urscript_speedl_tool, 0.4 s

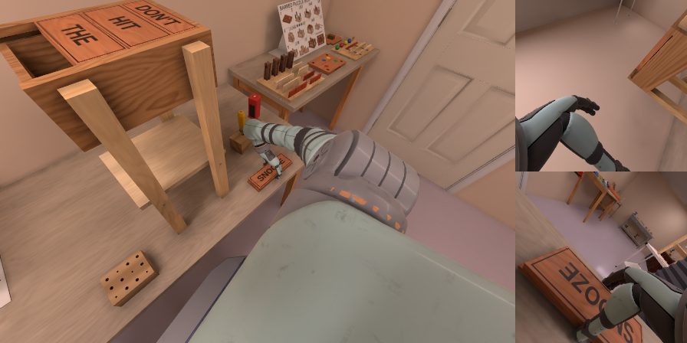R 93 704 513, 1 100 0, 71 0 -70, 66, tips 13 -3 105, 17 75 106, 4 76 105. L -543 190 58, -18 75 64, 16 66 -74, 81, tips 13 15 100, 18 -94 101, 3 -94 103. Base. Head -55 52. Camera 1440, 4 81 58, 100 -5 0

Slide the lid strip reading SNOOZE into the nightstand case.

speedl(in_tool([0.000, 0.000, -0.025, 0.00, 0.00, 0.00]), a=5) # right
rq_move(93) # right
set_thumb([0.000, 0.000, 0.000]) # right
set_index([0.000, 0.000, 0.000]) # right
set_middle([0.000, 0.000, 0.000]) # right
speedl(in_tool([0.000, 0.000, 0.000, 0.00, 0.00, 0.00]), a=5) # left
rq_move(0) # left
set_thumb([0.000, 0.000, 0.000]) # left
set_index([0.000, 0.000, 0.000]) # left
set_middle([0.000, 0.000, 0.000]) # left
set_base([0.000, 0.000, 0.000])
set_head([0.00, 0.00])
